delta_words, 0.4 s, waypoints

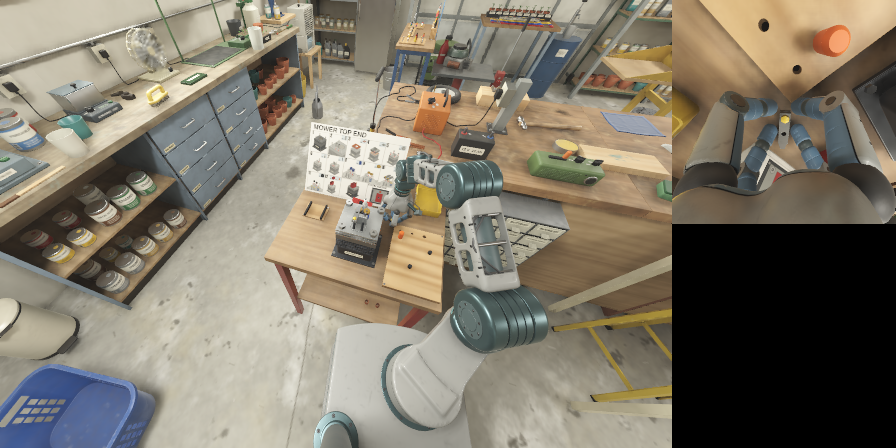R 242 745 593, 0 100 0, -97 0 23, 32, tips 0 -25 157, 26 0 158, 0 27 158, -27 0 158. Base. Camera 748, 0 80 60, 100 0 0

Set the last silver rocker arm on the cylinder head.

R left 13 up 2 away 20 open 1t500500500i500500500m500499500r501500500 B500500500
